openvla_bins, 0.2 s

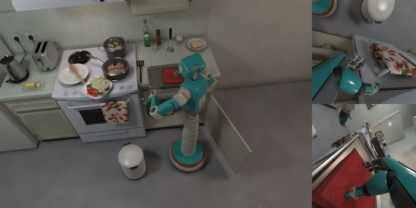R 199 -240 1933, -23 51 83, -97 -10 -21, 59, tips 10 -3 83, 14 64 84, 3 67 83, -8 65 80, -18 65 70. L -117 -25 1890, -94 -3 34, -26 -58 -77, 44, tips 10 -4 82, 14 -58 82, 3 -58 83, -8 -58 80, -18 -60 72. Camera 2346, -5 -61 -79

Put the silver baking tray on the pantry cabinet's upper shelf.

172 129 124 120 106 147 205 128 125 126 128 123 127 128 122 127 128 126 128 128 126 129 141 105 135 137 145 166 177 128 128 128 128 128 128 128 128 128 128 128 128 128 128 128
